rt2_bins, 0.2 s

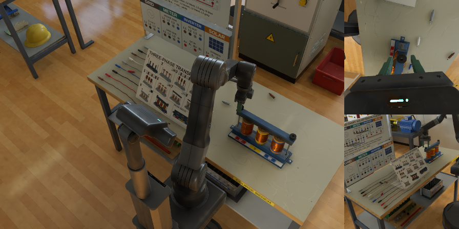R 523 56 201, 0 0 -100, 96 27 0, 50. Base. Camera -449 -440 1437, 45 45 -77, 66 -75 -5

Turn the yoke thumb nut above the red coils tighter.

0 124 128 158 128 128 128 138 128 128 128
